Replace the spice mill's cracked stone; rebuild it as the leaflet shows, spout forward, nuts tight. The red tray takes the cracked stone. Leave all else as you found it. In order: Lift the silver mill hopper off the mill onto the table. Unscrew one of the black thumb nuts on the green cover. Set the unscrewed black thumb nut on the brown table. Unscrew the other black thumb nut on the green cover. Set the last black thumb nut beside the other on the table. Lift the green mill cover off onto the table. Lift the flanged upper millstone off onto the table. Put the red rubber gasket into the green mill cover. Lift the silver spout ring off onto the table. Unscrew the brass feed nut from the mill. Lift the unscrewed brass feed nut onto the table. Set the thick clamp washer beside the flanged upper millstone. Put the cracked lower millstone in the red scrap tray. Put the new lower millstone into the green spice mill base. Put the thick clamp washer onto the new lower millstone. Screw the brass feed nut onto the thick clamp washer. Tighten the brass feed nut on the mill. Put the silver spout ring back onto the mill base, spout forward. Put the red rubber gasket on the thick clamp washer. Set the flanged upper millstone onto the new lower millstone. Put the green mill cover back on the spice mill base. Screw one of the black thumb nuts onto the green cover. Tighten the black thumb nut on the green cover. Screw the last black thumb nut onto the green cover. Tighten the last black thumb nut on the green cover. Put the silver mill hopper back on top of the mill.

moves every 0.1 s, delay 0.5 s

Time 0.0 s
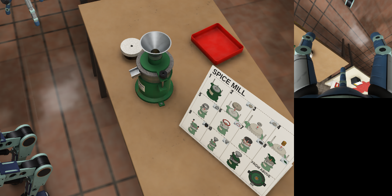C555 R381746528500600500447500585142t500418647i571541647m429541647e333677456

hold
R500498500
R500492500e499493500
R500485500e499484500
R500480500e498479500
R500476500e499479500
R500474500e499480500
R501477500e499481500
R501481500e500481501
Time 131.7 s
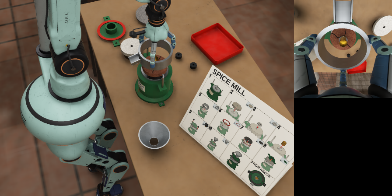C555 R507758485500600500521500598126t500426648i561535647m440535647e440644464

R516499447
R516502447
R515504447
R515506447
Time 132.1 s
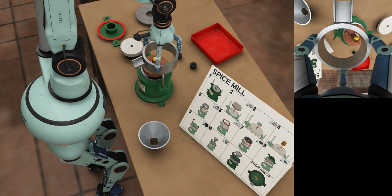C555 R511749469500600501521499598126t500426648i561535647m440535647e436644464

R515509448
R515512449
R515515449
R515519450
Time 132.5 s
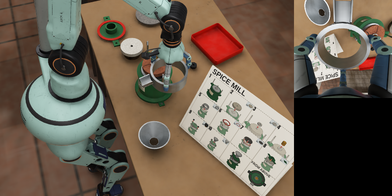C555 R518749447500600501521499598126t500426648i561535647m440535647e444645465

R514522453t500522503m532479500
R513526454
R512529456
R511534460
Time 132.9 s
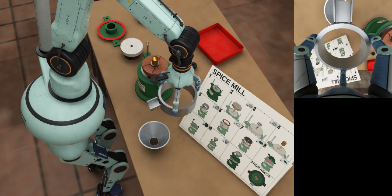C555 R524752424500600501521499598126t500426648i561535647m440535647e456647458

R510538464
R509542469
R508547474
R506549481
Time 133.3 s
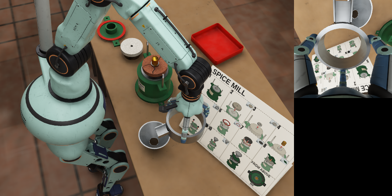C555 R530762403500600501521499598126t500426648i560535647m440535647e470654446

R503551487
R502548493
R501540497
R500530500
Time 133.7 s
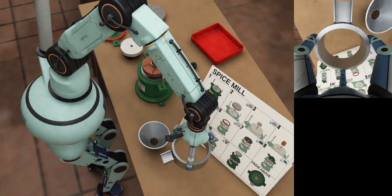C555 R534779387500600501521499598126t500426647i560535647m439535647e482665433

R500519501
R500513501i468480500m533481500
R500508500
R499504500
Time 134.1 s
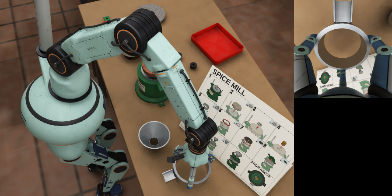C555 R536800380500600501521499598126t500426647i560535647m439535647e491677423

hold
hold
R500499500
hold
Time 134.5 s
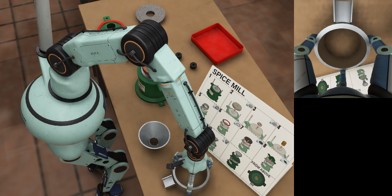C555 R536810380500600500521500598126t500426648i560535647m439535647e495683421

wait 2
R500501500t500520503i471482501m530482501
Rt500509502i487492502m513492502
R499503500t500499500i501500500m499500500
Rt500498500i502501500m498501500
Rt500496500i504502500m497502500
Rt500491499i510506500m491505500
Rt500491498m491505499
Rt500497499i505503499
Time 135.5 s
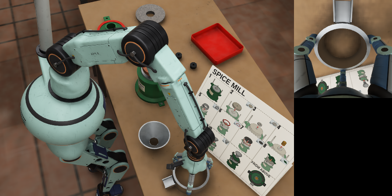C555 R536811380500600500521500598127t500426647i561535647m439535647e495683421

Rm499501500
hold
hold
hold
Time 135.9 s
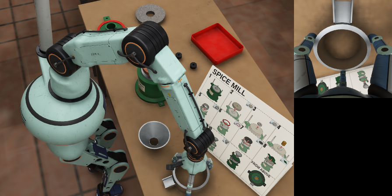C555 R536812380500600500521500598140t500420647i567539647m434538647e495684420

R500499500
R500493500
R500484500
R500480500
R500482500
R500489500
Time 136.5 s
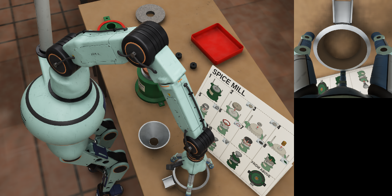C555 R536811380500600500521500598142t500417646i572542646m428542646e495684420

hold
hold
R500490503t500503501i499499501m503498501
R498478507t500514501i491494501m511493501
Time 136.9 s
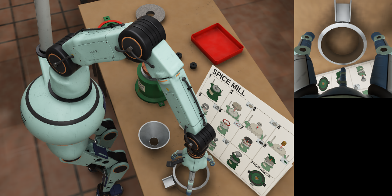C555 R536805380500600500521500598142t500417646i572542646m428542646e493680422

R494469518m510494500
R491465530t500510500i490494500m509495500
R490465538t500506499i491495499m508495499
R488468542t500505500i491495500m509495500
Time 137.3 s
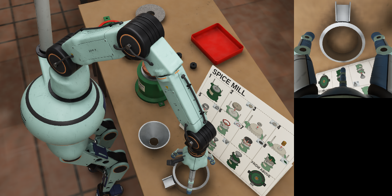C555 R536803380500600500521500598142t500417646i572542646m428542646e492679423

R487472544t500505500i490495500m509495500
R487475545t500506500i490494500m510494500
R487477547t500507500i490495500m510494500
R486478548t500508500i490494500m510494500
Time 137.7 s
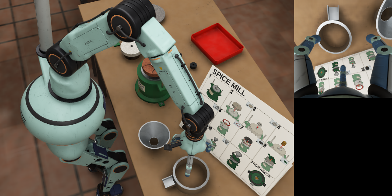C555 R533789390501600500521500598122t500431647i561535647m440535647e486669430

R486480548t500508500i490494500m510494500
R486481549t500508500i490494500m510494500
R486483549t500508500i489494500m510494500
R486484549t500508500i489494500m511494500
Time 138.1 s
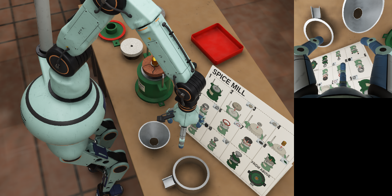C555 R528776409501600499521501598099t500438647i549528647m452528647e475657445

R486485549t500511500i495497500m505497500
R486486551t500512500i495497500m505497500
R486488552t500512500
R485489552t500503499i494497498m506497498
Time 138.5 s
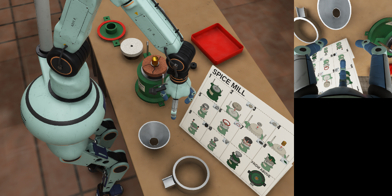C555 R522768431500600499521501598075t500448647i537521647m464521647e463650457

R485491552t500509497i486492495m513492495
R486495550t500504499i496498499m503498499
R487500547t500510498i491495497m508495497
R488505541t500499502i507504503m493504503
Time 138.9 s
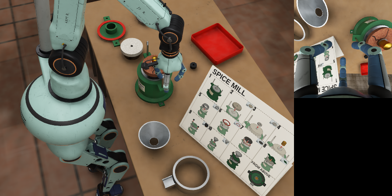C555 R516761453500600499521501598053t500462647i529517647m472516647e449646464

R492509528
R496511515
R499507506t500499500
Ri502501500
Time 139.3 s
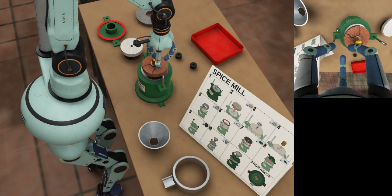C555 R509758475501600499521501598035t500470645i520512644m480511644e440644465

Rm499501500
hold
hold
R500508501
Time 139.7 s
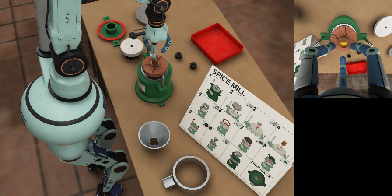C555 R506762485500600499521501598044t500469647i526515647m474515647e442644465

R500516501
R500522500
R500524500
R500519500
R499513500
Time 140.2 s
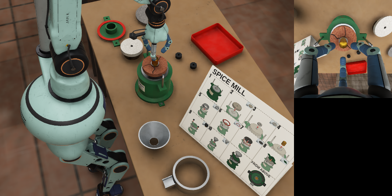C555 R506762485500600500521500598046t500469646i527516647m473516647e442644465

R499506500
hold
hold
Rt500512500i490494500m511494500
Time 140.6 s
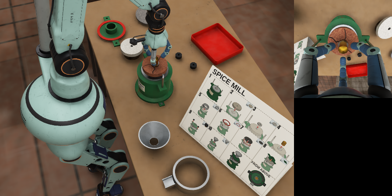C555 R507771486500600500521500598046t500469646i527516647m473516647e449646467

Ri489494500
Rt500512500i489494500m511493500
Rt500504499i494497498m506496498
Rt500511494i486492492m515491491
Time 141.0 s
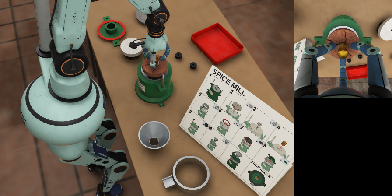C555 R506774486500600500521500598046t500469646i527516647m473516647e452646468

Rt500517491i479487486m523487485
R500500500t500517491i479487486m523487485
hold
hold
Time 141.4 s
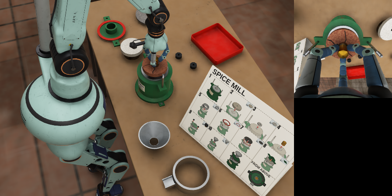C555 R506774486500600500521500598024t500481647i517510647m482510648e452646468

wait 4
R500498500500479500500
R500498500500458500500t500517491i479487487m522486486
R500499501500451500500t500519490i478486485m524485484
R500498501500449500500t500521488i475484482m527484481
R500498501500449500500t500524486i472483479m529483478
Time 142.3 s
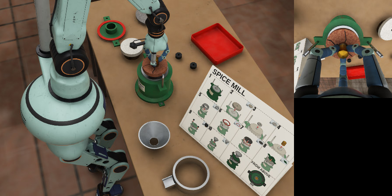C555 R506775486500600500521500598021t500482646i516509646m484510646e452646468

R499499501500449500500t500525485i471482478m531482476
R499498501500449500500m530482477
R499498501500449500500
R499498501500450500500
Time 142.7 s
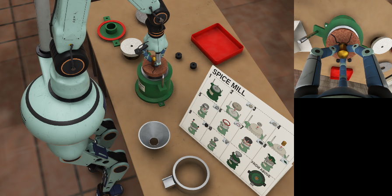C555 R506775486500600500471500596021t500482646i515509646m484509646e452646468

R499498501500454500500
R499498501500471500500
hold
hold
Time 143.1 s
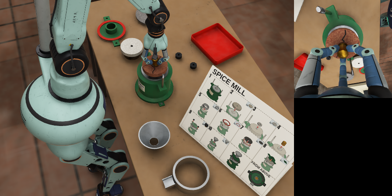C555 R506775486500600500412500548020t500482646i515509645m485509646e452646468

R499498501500500500500
hold
R500500500
hold
